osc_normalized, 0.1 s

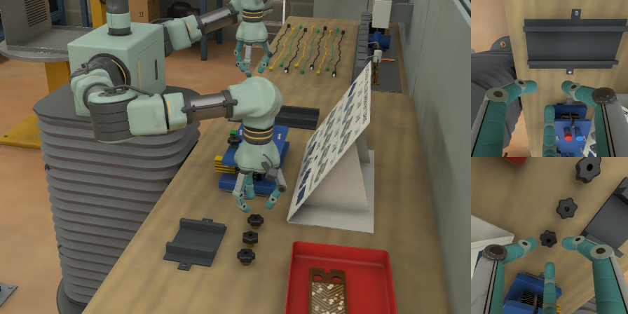R 503 -409 70, -1 1 -100, -100 0 1, 44, tips 0 -30 147, 26 15 146, -26 15 147. L 370 163 175, 0 0 -100, 86 51 0, 43, tips 0 29 147, 26 -15 146, -25 -15 146. Base. Camera 687 -1395 692, -20 87 -46, 97 23 1

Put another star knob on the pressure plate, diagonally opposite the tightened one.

[0.000, 0.000, 0.000, 0.000, 0.000, 0.000, 0.39, 0.000, 0.000, 0.000, 0.000, 0.000, 0.000, 0.000, 0.000, 0.000, 0.000, 0.000, 0.000, 0.000, 0.000, 0.000, 0.39, 0.000, 0.000, 0.000, 0.000, 0.000, 0.000, 0.000, 0.000, 0.000, 0.000, 0.000, 0.000]
